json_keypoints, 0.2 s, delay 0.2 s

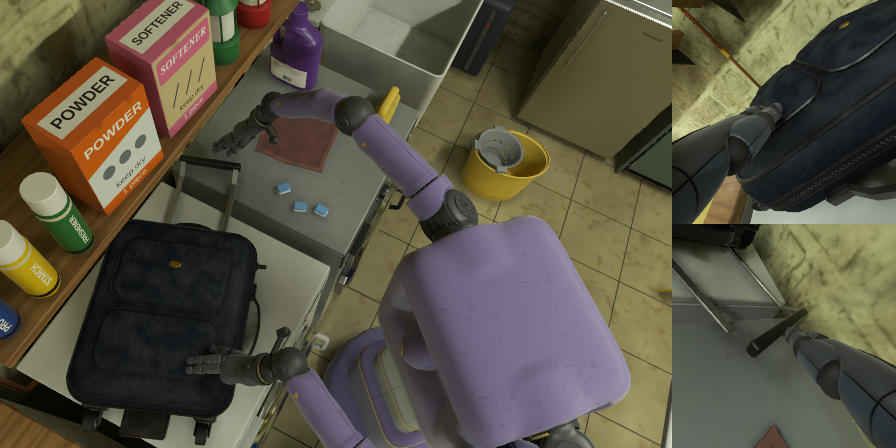R 379 -745 53, -12 3 -99, 96 -26 -12, 27, tips 51 88 63, 26 130 84, 7 130 84. L 577 -127 133, 13 -6 -99, -93 33 -14, 31, tips 51 -88 63, 26 -135 77, 7 -135 77. Camera 586 114 1357, -26 -38 -89, -94 33 13
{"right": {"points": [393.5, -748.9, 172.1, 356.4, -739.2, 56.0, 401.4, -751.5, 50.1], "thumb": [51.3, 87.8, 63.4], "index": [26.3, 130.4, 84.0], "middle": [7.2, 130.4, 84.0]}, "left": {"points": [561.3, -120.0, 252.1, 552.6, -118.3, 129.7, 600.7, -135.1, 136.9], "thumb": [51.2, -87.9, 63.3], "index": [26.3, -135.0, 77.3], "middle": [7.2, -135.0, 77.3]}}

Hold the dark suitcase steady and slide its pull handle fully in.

{"right": {"points": [406.4, -724.4, 164.0, 369.1, -714.6, 48.0, 414.3, -726.9, 42.0], "thumb": [51.0, 87.9, 63.5], "index": [26.3, 130.7, 83.9], "middle": [7.2, 130.1, 83.5]}, "left": {"points": [563.2, -124.8, 236.2, 556.6, -122.6, 115.0, 591.5, -135.4, 118.6], "thumb": [52.0, -88.1, 64.1], "index": [26.3, -126.2, 88.2], "middle": [7.2, -126.2, 88.7]}}
